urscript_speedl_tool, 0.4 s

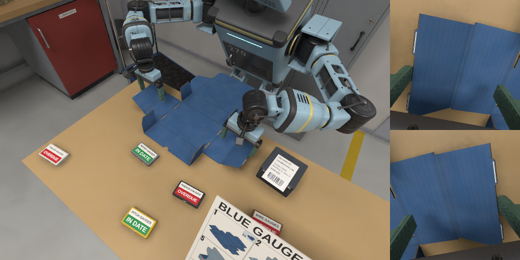R -172 656 722, 5 100 -4, -78 6 62, 110. L 171 655 452, -6 100 3, -79 -7 62, 110. Base. Camera 712, 2 79 62, 100 -3 0

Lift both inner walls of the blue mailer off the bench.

speedl(in_tool([0.000, -0.053, -0.039, 0.23, 0.00, 0.00]), a=5) # right
rq_move(93) # right
speedl(in_tool([0.003, 0.056, -0.041, -0.23, 0.00, 0.01]), a=5) # left
rq_move(93) # left
set_base([0.000, 0.000, 0.000])
